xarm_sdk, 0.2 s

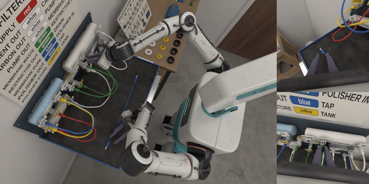R 673 -51 223, 71 0 -71, 0 -100 0, 12. L 415 240 47, 38 60 -71, 85 -53 0, 28. Base. Camera 342 349 1030, 5 -38 -92, -93 -36 10
right.set_servo_cartesian([673.0, -51.5, 223.3, 179.8, -45.0, 0.4])
right.set_gripper_position(79)
left.set_servo_cartesian([415.3, 239.7, 47.2, 179.7, -45.2, 58.2])
left.set_gripper_position(189)
base.move(0.0, 0.0, 0.0)

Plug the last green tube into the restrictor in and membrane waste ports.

right.set_servo_cartesian([677.0, -51.2, 223.8, 179.8, -45.1, 0.4])
right.set_gripper_position(2)
left.set_servo_cartesian([415.4, 239.6, 47.5, 179.7, -45.2, 58.2])
left.set_gripper_position(192)
base.move(-0.1, 0.0, 0.0)
